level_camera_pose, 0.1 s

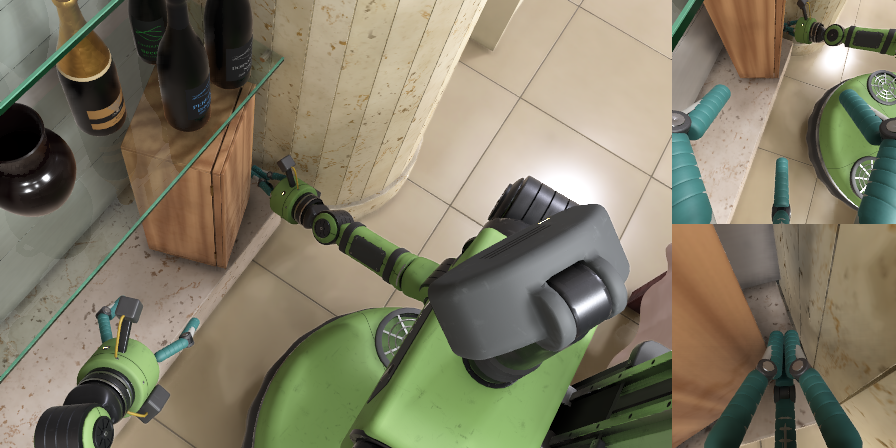R 6 1305 687, -67 36 65, 51 -40 76, 3. L -116 961 261, 24 67 71, 91 -42 8, 102. Camera 1386, 12 91 41, 99 -13 0
R501826422433536565551460576003 L471740315524567571591458508102

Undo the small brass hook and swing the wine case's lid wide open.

R501826417430537561548461578007
